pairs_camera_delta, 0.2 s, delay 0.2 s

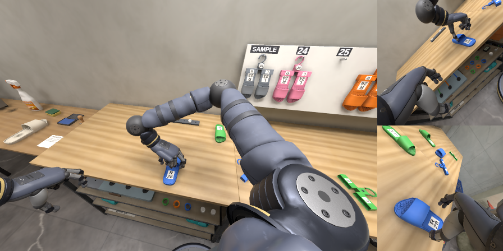R -74 164 546, -1 83 56, 99 10 -13, 69, tips 15 5 124, 23 89 126, 6 89 125, -10 40 66, -22 39 59. L -363 211 383, 0 77 64, -38 59 -71, 61, tips 15 -9 124, 24 -84 125, 6 -85 125, -10 -40 66, -22 -39 60. Base. Head -38 40. Camera 541, 0 -77 -64

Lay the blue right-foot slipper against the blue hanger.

R: position x=-3 y=+1 z=+1 rotation rx=+0.1 ry=-1.2 rz=-0.2 grip=-1 thumb thumb_x=+0 thumb_y=+0 thumb_z=+0 index index_x=+0 index_y=+0 index_z=+0 middle middle_x=+0 middle_y=+0 middle_z=+0 ring ring_x=+0 ring_y=+0 ring_z=+0 little little_x=+0 little_y=+0 little_z=+0 | L: position x=+1 y=+0 z=+0 grip=-1 thumb thumb_x=+0 thumb_y=-1 thumb_z=+0 index index_x=+1 index_y=+1 index_z=+0 middle middle_x=+0 middle_y=+0 middle_z=+0 ring ring_x=+0 ring_y=+0 ring_z=+0 little little_x=+0 little_y=-1 little_z=+0 | base forward=+0 left=+0 turn_left=+0.0
